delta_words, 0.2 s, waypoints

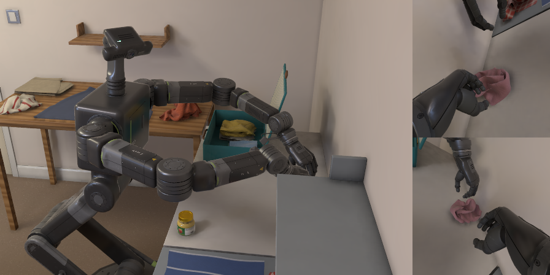R 286 807 1232, 11 99 8, 79 -14 59, 26, tips 15 26 124, 21 67 125, 4 67 125, -13 68 121, -28 70 109. L 348 862 1420, 16 99 5, -54 5 84, 23, tips 15 -28 124, 21 -66 125, 4 -65 125, -12 -67 121, -28 -69 109. Base. Camera 951, 0 44 90, 100 0 0

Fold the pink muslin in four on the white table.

R right 0t500500500i500500500m500501500r500501501l500500500 L right 13 down 17 near 11 tipaway 1 cw 3 tipright 1 open 1t500500500i500500500m500500500r500500500l500500500 B500500500
